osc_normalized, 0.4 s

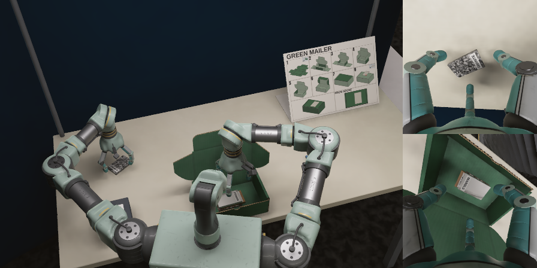R 423 -28 129, 0 0 -100, -39 92 0, 97, tips 0 -56 146, 49 29 147, -49 29 147. L 536 441 61, 0 0 -100, -85 52 0, 96, tips 0 57 147, 48 -28 147, -49 -28 147. Base. Camera -621 -119 1409, 70 13 -70, 14 -99 -4

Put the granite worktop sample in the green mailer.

[0.002, 0.000, -0.001, 0.000, 0.000, 0.000, -0.37, 0.000, 0.000, 0.000, 0.000, 0.000, 0.000, 0.000, 0.000, 0.000, 0.044, 0.024, -0.200, -0.002, 0.004, -0.027, -0.36, 0.000, 0.000, 0.000, 0.000, 0.000, 0.000, 0.000, 0.000, 0.000, 0.000, 0.000, 0.000]
